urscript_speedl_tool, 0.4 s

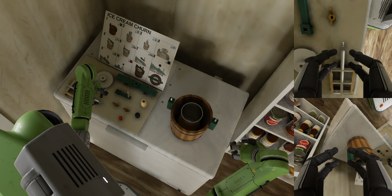R 373 1093 305, -9 89 45, -98 0 -20, 22, tips 18 -19 147, 18 19 147, -18 19 147, -18 -19 147. L -263 1313 626, 1 100 0, -47 0 -88, 28, tips 18 22 146, 18 -22 147, -18 -22 147, -18 22 147. Base. Camera 1370, 0 90 43, 100 0 0

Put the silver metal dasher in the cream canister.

speedl(in_tool([0.000, 0.000, 0.000, 0.00, 0.00, 0.00]), a=5) # right
rq_move(211) # right
set_thumb([0.000, 0.000, 0.000]) # right
set_index([0.000, 0.000, 0.000]) # right
set_middle([0.000, 0.000, 0.000]) # right
set_ring([0.000, 0.000, 0.000]) # right
speedl(in_tool([0.005, -0.002, 0.008, 0.00, 0.00, 0.00]), a=5) # left
rq_move(198) # left
set_thumb([0.000, 0.000, 0.000]) # left
set_index([0.000, 0.000, 0.000]) # left
set_middle([0.000, 0.000, 0.000]) # left
set_ring([0.000, 0.000, 0.000]) # left
set_base([0.000, 0.000, 0.000])
